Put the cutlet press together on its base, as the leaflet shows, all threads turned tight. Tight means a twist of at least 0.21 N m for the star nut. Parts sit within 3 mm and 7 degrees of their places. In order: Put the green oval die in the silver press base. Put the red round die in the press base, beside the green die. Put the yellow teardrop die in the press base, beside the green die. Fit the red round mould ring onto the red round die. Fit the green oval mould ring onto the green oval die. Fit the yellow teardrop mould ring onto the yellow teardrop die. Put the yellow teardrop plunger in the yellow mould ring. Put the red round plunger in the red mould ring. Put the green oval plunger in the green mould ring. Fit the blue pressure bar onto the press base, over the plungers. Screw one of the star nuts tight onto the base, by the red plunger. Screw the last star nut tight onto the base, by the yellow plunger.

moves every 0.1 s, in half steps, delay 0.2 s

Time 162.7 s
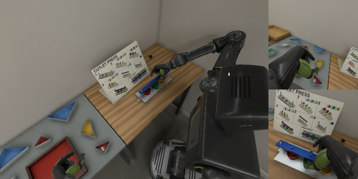C555 R525688414471592475433499575038t515510624i515584625m506543574r490540566l479539559e627618411 L432638276513564575599500483018t515476624i515430626m507456574r490460566l479461559e496640183

hold
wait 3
R502500501
hold
hold
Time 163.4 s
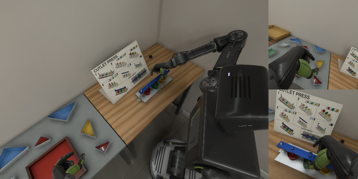C555 R525687414471592475433499575038t515510624i515584625m506543574r490540566l479539559e628616410 L431638276513564575599500483018t515476624i515430626m507456574r490460566l479461559e496640183

hold
Rm500500501
Rt500496501i501505501m500500509
Rt500489501i504510501m499510530
Rt500482499i507518499m499537546
Rt500482498i506517498m500560540
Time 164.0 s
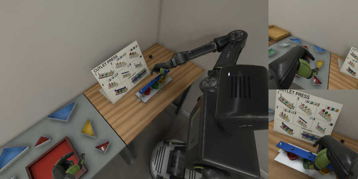C555 R525687415471592475433499575042t515508625i515587626m506543579r490540566l479539559e628616410 L431638276513564575599500483018t515476624i515430626m507456574r490460566l479461559e496640183

Ri505509499m501546522
Ri503505499m501527503
Rm501512500
Rm500508499
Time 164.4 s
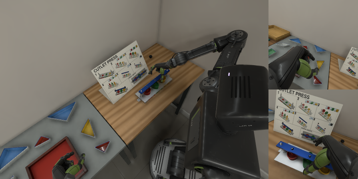C555 R525687415471592475433499575096t515488623i523605625m506598626r490540566l479539559e628616410 L431638276513564575599500483018t515476624i515430626m507456574r490460566l479461559e496640183

Rm500504500
hold
R500496506501500498500t500514501i500491501m500491500
R499490527503502495500t500516501i500488501m500488500
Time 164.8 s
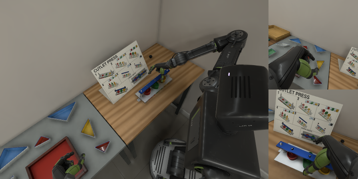C555 R525687415471592475433499575096t515488623i524606624m506606625r490540566l479539559e628616410 L432638276513564575599500483018t515476624i515430626m507456574r490460566l479461559e496640183

R498486554505502495500t500515501i500487501m500488500
R499488579507502494500t500512500i500489500m500488500
R499492594508504492500t500514500i500488500m500488500
R500494598510504491500t500512500i500490500m500488500e481514515
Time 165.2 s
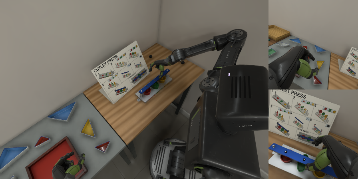C555 R525685421473593477434500575077t515503624i524594625m506595625r490540566l479539559e627615411 L432638276513564575599500483018t515476624i515430626m507456574r490460566l479461559e496640183

R500498598510504491500t500505500i500489500m500488500
R500500598510504491500t500503500i500495500m500495500
R500504598509504489500i500495500m500496500
R499504596510504491500t500504499m500498499
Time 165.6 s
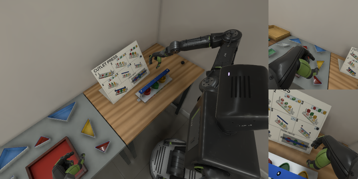C555 R525685442479596483436500577050t515516624i524581626m506581626r490540566l479539559e623617414 L431638276513564575599500483018t515476624i515430626m507456574r490460566l479461559e496640183

R499508596510504491500t500501500m500498500
R499512596509504489500
R499514594508504492500
R499518594510504491500
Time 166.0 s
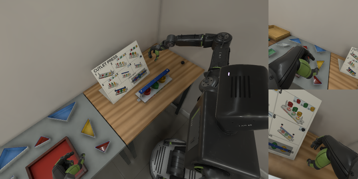C555 R525687464486598489438500578042t515519624i524576626m506576625r490540566l479539559e616624419 L431638276513564575599500483018t515476624i515430626m507456574r490460566l479461559e496640183

R499524594510504491500
R498532590510504491500
R498542585510504491500
R498554575508504492500
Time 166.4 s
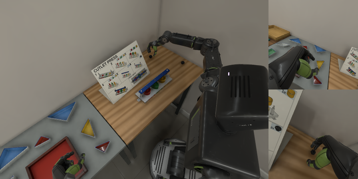C555 R525692484493600494440501580043t515517624i524576626m506576625r490540566l479539559e605636423 L431638276513564575599500483018t515476624i515430626m507456574r490460566l479461559e496640183

R499558558507504494500
R499550534
R502534514506500498500
R502514501504500499500
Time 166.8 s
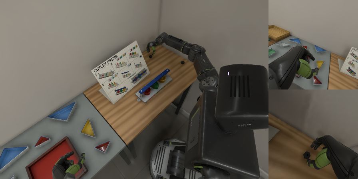C555 R525704501499600498442501581043t515517624i524576626m506576625r490540566l479539559e590649425 L431638276513565575599500483018t515476624i515430626m507456574r490460566l479461559e496640183

R501500498
R499496498
hold
hold
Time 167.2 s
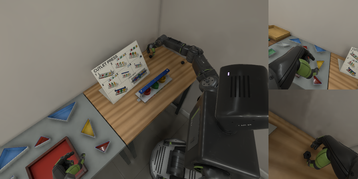C555 R525709502500600500442500581043t515517624i524576626m506576625r490540566l479539559e587651425 L432638276513564575599500483018t515476624i515430626m507456574r490460566l479461559e496640183

hold
hold
R501494496
hold
hold
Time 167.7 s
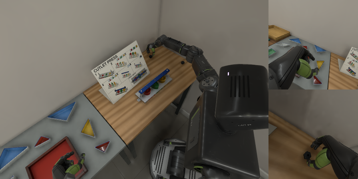C555 R525709503500600500442500581043t515517624i524576626m506576625r490540566l479539559e587651425 L431638276513565575599500483018t515476624i515430626m507456574r490460566l479461559e496640183

R501506489500498500500
R502516483
R503520487500498500500
R501518496
